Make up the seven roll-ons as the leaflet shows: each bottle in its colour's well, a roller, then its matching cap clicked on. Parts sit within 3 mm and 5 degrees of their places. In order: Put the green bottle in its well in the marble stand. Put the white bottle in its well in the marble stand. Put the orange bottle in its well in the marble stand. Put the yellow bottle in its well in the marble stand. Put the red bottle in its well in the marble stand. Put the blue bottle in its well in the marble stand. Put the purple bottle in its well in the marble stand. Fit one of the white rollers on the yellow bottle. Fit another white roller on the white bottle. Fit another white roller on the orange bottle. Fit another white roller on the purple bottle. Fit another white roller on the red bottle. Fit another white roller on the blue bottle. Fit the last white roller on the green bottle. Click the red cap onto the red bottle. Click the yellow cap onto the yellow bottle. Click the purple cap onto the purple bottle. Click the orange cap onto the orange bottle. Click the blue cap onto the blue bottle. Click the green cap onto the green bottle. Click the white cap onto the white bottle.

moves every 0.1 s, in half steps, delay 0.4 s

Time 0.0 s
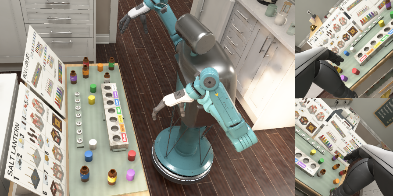C543 R504659537500600500402500482096t515488623i521606624m504606625e532646605 L545686430500600500598500518096t515512623i521394624m504394625e615688412

hold
B502504501
B507513502
B515525504
B521536505
B526545507
B529550508
B529551508
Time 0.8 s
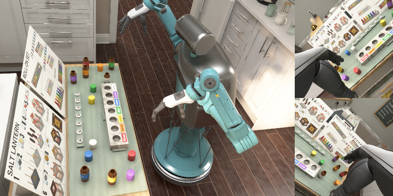C543 R503659533500600500402500482096t515488623i521606624m504606625e531646603 L544685426500600500598500518096t515512623i521394624m504394625e615688409

B528548507
B525543506
B520535505
B514524504
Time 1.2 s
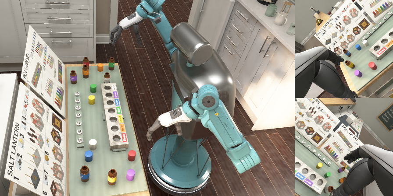C543 R496659508500600500402500480096t515488623i521606624m504606625e523646580 L539686401500600500598500520096t515512623i521394624m504394625e610688388

B507512502
hold
hold
hold
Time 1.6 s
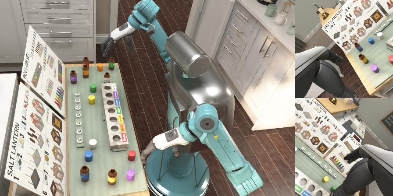C543 R489660485500600500402500478096t515488623i521606624m504606625e515646557 L535686380500600500598500522096t515512623i521394624m504394625e606688367

hold
hold
hold
hold
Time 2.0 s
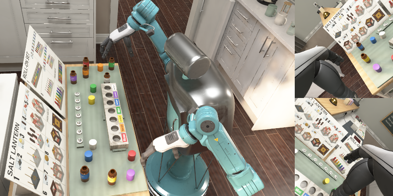C543 R489659484500600500403500478096t515488623i521606624m504606625e513646553 L535686379500600500597500522096t515512623i521394624m504394625e605688364

R502500499499500498500
R504502495495498496500
R509506491492498493500e500500509
R514508488487498489500e502500515
R519508485481496483500e499502519
R526508481476496477500e496504523
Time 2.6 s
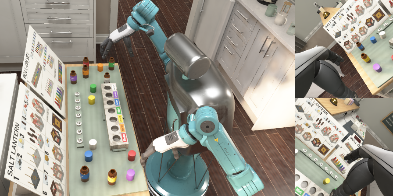C543 R489659484501600500403501478096t515488623i521606624m504606625e513646554 L534686379500600500597500522096t515512623i521394624m504394625e605688364

R531506478471496473500e497504527
R539502476468498467500e499504530
R548498476463500459500e498506533
R553490475459502452500e498508538
